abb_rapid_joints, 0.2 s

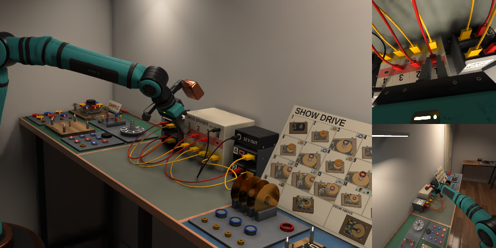R joints 61 9 93 30 56 -58, 513 -637 109, 55 -15 -82, 27 96 0, 13. Camera -761 -1619 576, 77 58 -27, 61 -79 3
MoveAbsJ [61.4,9.1,93.3,30.1,55.5,-58.1], vmax, fine, tool0;
g_MoveTo 13.4;

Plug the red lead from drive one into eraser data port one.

MoveAbsJ [60.8,9.7,92.7,29.9,55.2,-57.5], vmax, fine, tool0;
g_MoveTo 0.4;
